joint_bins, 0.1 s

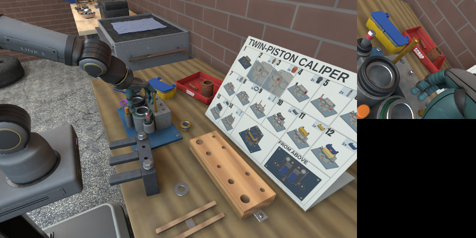R joints -5 -13 -19 126 26 38 -52, 419 -30 104, 0 0 -100, 94 33 0, 55, tips 12 6 105, 20 74 106, 5 74 105. Torso joints 453. Base. Camera 305 -563 457, 32 72 -62, 90 -43 -3

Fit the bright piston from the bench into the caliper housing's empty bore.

133 124 140 132 117 122 153 224 128 128 128 128 128 128 128 127 128 128 128 128 128
